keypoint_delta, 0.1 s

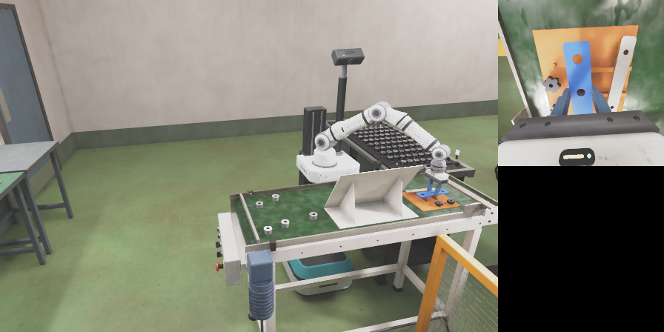R 950 876 1555, 0 100 0, -25 0 97, 41. Base. Camera 932, -1 41 91, 100 3 0

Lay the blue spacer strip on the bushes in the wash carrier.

R486473515496501511502501488 B500500500
